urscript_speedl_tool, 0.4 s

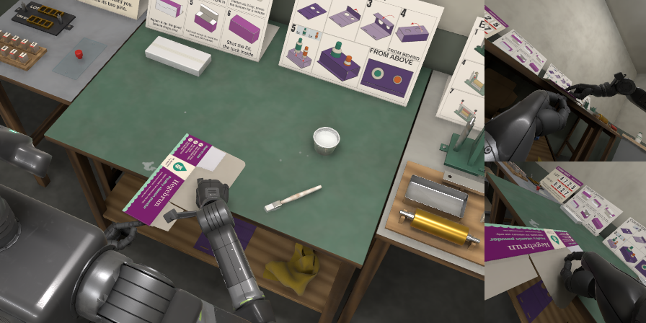R -81 1182 722, -7 98 20, -6 -21 98, 0, tips 32 78 95, 29 110 122, 5 40 64, -10 38 59, -22 37 54. L -248 1231 631, 98 1 -22, -20 46 -87, 0, tips 33 -78 94, 28 -106 124, 6 -40 64, -10 -38 58, -22 -37 54. Base. Camera 1976, 1 81 59, 100 -1 0

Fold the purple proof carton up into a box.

speedl(in_tool([0.000, 0.000, 0.000, 0.00, 0.00, 0.00]), a=5) # right
rq_move(255) # right
set_thumb([0.000, 0.000, 0.000]) # right
set_index([0.002, -0.002, -0.003]) # right
set_middle([0.000, 0.000, 0.000]) # right
set_ring([0.000, 0.000, 0.000]) # right
set_little([0.000, 0.000, 0.000]) # right
speedl(in_tool([0.037, -0.016, 0.000, -0.02, -0.07, -0.10]), a=5) # left
rq_move(255) # left
set_thumb([0.000, 0.000, 0.000]) # left
set_index([0.000, 0.000, 0.000]) # left
set_middle([0.000, 0.000, 0.000]) # left
set_ring([0.000, 0.000, 0.000]) # left
set_little([0.000, 0.000, 0.000]) # left
set_base([0.000, 0.000, 0.000])
